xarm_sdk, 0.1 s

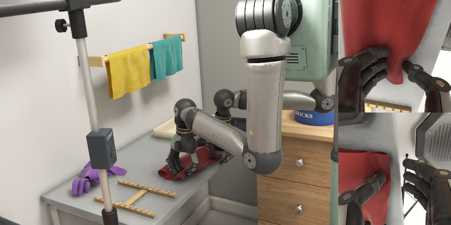R 364 -66 778, 13 1 -99, -99 1 -13, 28, tips 0 -24 145, 23 22 146, 0 22 146, -23 21 146. L 427 96 785, 13 0 -99, -99 -1 -13, 23, tips 0 21 145, 23 -17 145, 0 -19 146, -23 -19 146. Base. Camera -245 1092 1393, 55 -78 -31, -83 -55 -9
right.set_servo_cartesian([363.5, -65.8, 778.5, -172.5, 0.4, -90.4])
right.set_gripper_position(190)
right.move_thumb(0.0, -23.9, 144.7)
right.move_index(23.0, 21.8, 146.3)
right.move_middle(0.0, 22.0, 146.2)
right.move_ring(-23.0, 21.4, 146.2)
left.set_servo_cartesian([426.9, 95.7, 785.0, -172.5, 0.0, -89.5])
left.set_gripper_position(153)
left.move_thumb(0.0, 21.0, 144.6)
left.move_index(23.0, -16.8, 145.1)
left.move_middle(0.0, -19.3, 145.9)
left.move_ring(-23.0, -19.3, 146.4)
base.move(0.0, 0.0, 0.0)

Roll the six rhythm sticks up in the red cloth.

right.set_servo_cartesian([363.6, -65.6, 778.6, -172.5, 0.4, -90.4])
right.set_gripper_position(194)
right.move_thumb(0.0, -24.8, 144.7)
right.move_index(23.0, 22.5, 146.4)
right.move_middle(0.0, 23.2, 146.4)
right.move_ring(-23.0, 21.3, 146.6)
left.set_servo_cartesian([427.8, 96.1, 783.2, -172.7, 0.2, -89.3])
left.set_gripper_position(156)
left.move_thumb(0.0, 21.2, 144.5)
left.move_index(23.0, -20.6, 146.1)
left.move_ring(-23.0, -18.6, 145.9)
base.move(-0.1, 0.1, 0.0)
